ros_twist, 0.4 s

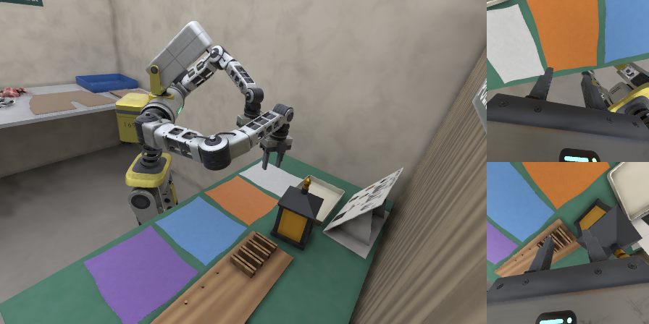R 500 -230 1130, 0 0 -100, 92 39 0, 50. L 419 -37 1132, 0 0 -100, -92 -39 0, 50. Base. Camera 289 -1023 1596, 11 86 -50, 99 -5 13

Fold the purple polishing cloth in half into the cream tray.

right_twist: {linear: {x: 0.000, y: -0.003, z: 0.000}, angular: {x: 0.00, y: 0.00, z: 0.00}}
right_gripper: {position: 0.050}
left_twist: {linear: {x: -0.002, y: -0.001, z: 0.000}, angular: {x: 0.00, y: 0.00, z: 0.00}}
left_gripper: {position: 0.050}
cmd_vel: {linear: {x: 0.000, y: 0.000}, angular: {z: -0.596}}
